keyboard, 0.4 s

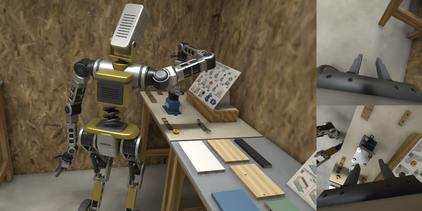R 189 402 1605, -2 100 1, 52 0 85, 54. L -577 1082 1321, -49 86 -14, -40 -8 91, 40. Base. Camera 1448, 4 36 93, 99 -11 0

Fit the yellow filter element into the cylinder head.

R> d18 f17 s71 i10 e2 j15 x1
